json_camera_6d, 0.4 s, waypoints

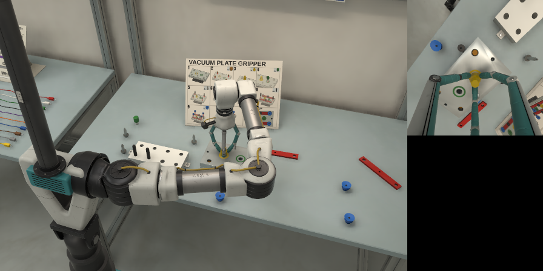R 80 62 1598, 2 73 68, 7 -68 73, 24, tips 0 -19 199, 16 10 199, -16 9 199. Base. Camera 1246, -2 -73 -68
{"arm": {"position": [0.080, 0.062, 1.598], "rotation": [-0.997, -0.031, 0.069, 0.071, -0.684, 0.726], "gripper": 0.024, "thumb": [0.000, -0.019, 0.199], "index": [0.016, 0.010, 0.199], "middle": [-0.016, 0.009, 0.199]}, "base": [0.000, 0.000, 0.000]}

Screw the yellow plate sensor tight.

{"arm": {"position": [0.080, 0.062, 1.599], "rotation": [-0.672, -0.494, 0.552, 0.741, -0.471, 0.480], "gripper": 0.006, "thumb": [0.000, 0.002, 0.191], "index": [-0.011, -0.006, 0.187], "middle": [0.011, -0.006, 0.187]}, "base": [0.000, 0.000, 0.000]}
